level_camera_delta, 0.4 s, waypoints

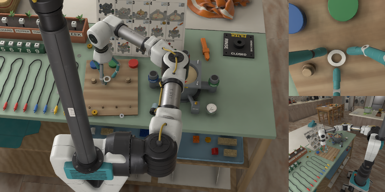R -208 1392 1080, 0 100 0, 76 0 -65, 44, tips 0 -28 199, 25 14 199, -24 14 199. Base. Camera 1411, -2 82 57, 100 2 0

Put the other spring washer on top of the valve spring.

R500500501500500500491t500505500i496498500m504498500 B500500500
